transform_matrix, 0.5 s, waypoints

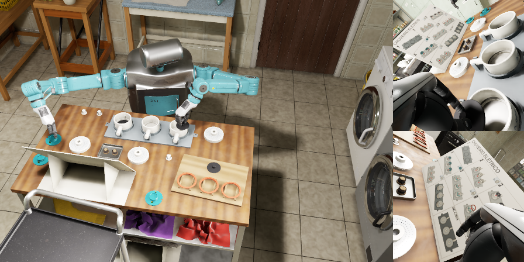R 531 -521 151, 0 0 -100, 90 43 0, 34, tips 15 13 124, 15 80 125, 7 44 74. L 473 99 102, 0 1 -100, -57 82 0, 3, tips 15 -34 124, 16 -60 125, 7 -45 63. Base. Camera 1805 5 1418, -69 9 -72, 10 99 2
right matrix: -0.434 0.901 0.000 0.531 0.901 0.434 0.000 -0.521 0.000 0.000 -1.000 0.151; gripper: 0.034; thumb: 0.015 0.013 0.124; index: 0.015 0.080 0.125; middle: 0.007 0.044 0.074
left matrix: -0.822 -0.570 0.005 0.473 -0.570 0.822 0.005 0.099 -0.007 0.002 -1.000 0.102; gripper: 0.003; thumb: 0.015 -0.034 0.124; index: 0.016 -0.060 0.125; middle: 0.007 -0.045 0.063
base: 0.000 0.000 0.000

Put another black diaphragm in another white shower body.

right matrix: -0.434 0.901 0.001 0.531 0.901 0.434 0.001 -0.521 0.000 0.001 -1.000 0.151; gripper: 0.033; middle: 0.007 0.044 0.075
left matrix: -0.826 -0.564 0.002 0.449 -0.564 0.826 0.001 0.079 -0.002 0.000 -1.000 0.097; gripper: 0.000; thumb: 0.016 -0.044 0.121; index: 0.017 -0.049 0.122; middle: 0.007 -0.045 0.062
base: -0.001 0.000 -0.001
